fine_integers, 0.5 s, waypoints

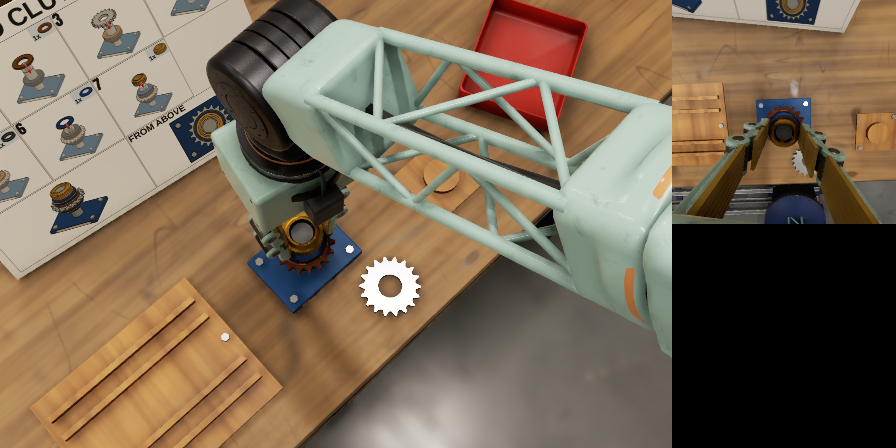R 990 57 117, 0 0 -100, -17 -99 0, 49. Camera 753 228 930, 25 -24 -94, -68 -74 1
98978,5736,11693,-31300,2685,-56,4864

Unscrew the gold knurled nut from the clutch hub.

98973,5876,11691,-31254,3270,-40,6364
